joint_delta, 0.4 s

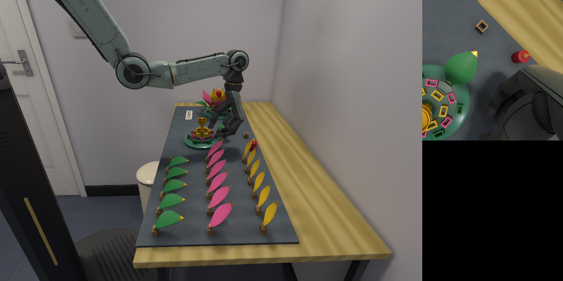R joints 24 21 78 -4 -106 9, 503 -180 112, -60 32 -73, 57 -46 -68, 24, tips 20 35 149, 31 78 150, 8 78 150, -13 48 79. Torso joints 760. Base. Camera -52 -815 509, 56 68 -47, 77 -64 0

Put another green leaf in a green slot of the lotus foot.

R535375706463456415501t500499500i500501501m500500500r500500500 B500500500
